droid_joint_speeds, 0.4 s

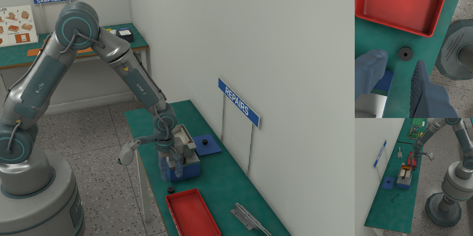R joints -2 32 120 0 29 -97, 488 17 81, -2 0 -100, -99 -17 2, 35. Torso joints 195. Base. Camera 438 -901 898, 9 84 -53, 99 -13 -3

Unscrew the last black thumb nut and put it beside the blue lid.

[-0.18, -0.39, -0.13, 0.02, 0.52, 0.50, 0.61, 0.000, 0.000, 0.000, 0.000]
